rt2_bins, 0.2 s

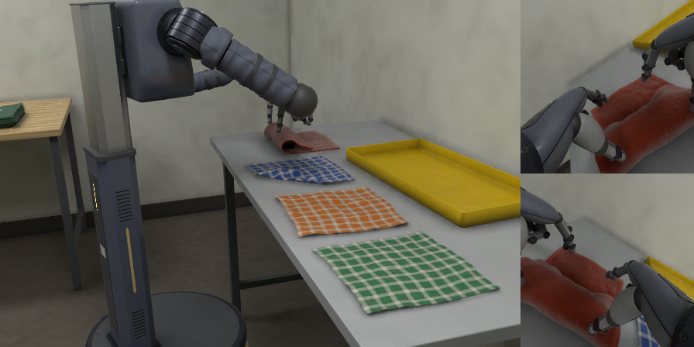R 523 -15 85, 20 16 -97, 95 -25 16, 90, tips 15 -7 125, 23 96 127, 6 101 125, -10 40 66, -22 39 59. L 568 107 86, 6 -25 -97, -89 43 -17, 93, tips 15 7 124, 24 -101 125, 6 -101 125, -10 -40 66, -21 -39 60. Base. Camera -541 -1517 530, 50 81 -32, 84 -53 -4

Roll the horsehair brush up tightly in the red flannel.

0 116 133 117 126 125 128 16 128 128 128 128 128 128 128 128 128 128 128 128 128 128 128 116 132 116 128 127 127 9 128 128 128 128 128 128 128 128 128 128 128 128 128 128 128 128 128 128
